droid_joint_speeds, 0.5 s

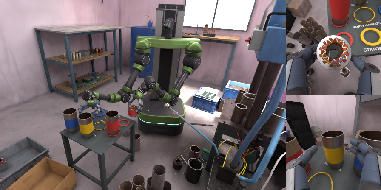R joints 44 28 87 88 -90 26, 683 -499 530, 99 10 -5, 10 -100 0, 83, tips 0 -50 146, 12 50 147, -12 49 147. L joints -44 32 105 24 -96 94, 540 -227 489, 63 -21 -75, -53 -82 -21, 61, tips 0 40 145, 12 -39 147, -12 -38 147. Torso joints 10. Base. Camera 1541 -83 1119, -89 -7 -45, -10 99 4

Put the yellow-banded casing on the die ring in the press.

[0.00, 0.00, 0.00, 0.00, 0.00, 0.00, 0.34, 0.000, 0.000, 0.000, 0.000, 0.000, 0.000, 0.000, 0.000, 0.000, 0.08, 0.17, -0.43, 0.25, 0.26, -0.03, 0.63, 0.000, 0.000, 0.000, 0.000, 0.000, 0.000, 0.000, 0.000, 0.000, 0.000, 0.000, 0.000, 0.000]
